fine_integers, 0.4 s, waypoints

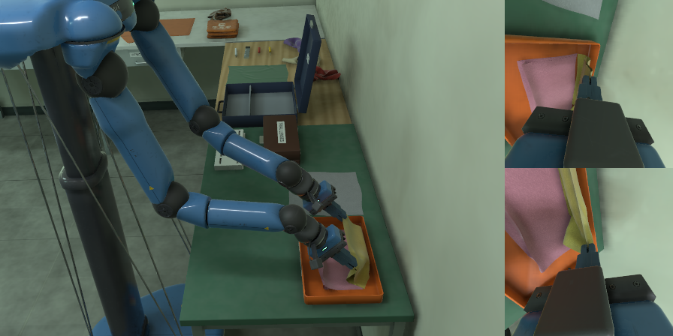R 661 -284 90, 71 0 -71, 71 0 71, 2. L 662 -82 88, 71 0 -71, 71 0 71, 2. Base. Camera 453 -1264 1070, -4 83 -56, 100 1 -5
66130,-28415,8966,17547,17633,7288,197,66227,-8238,8777,17649,17569,7298,203,0,0,0

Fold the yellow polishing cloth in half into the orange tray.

64309,-28411,7274,17554,17631,7288,341,64373,-8242,7106,17644,17569,7306,346,2,4,1
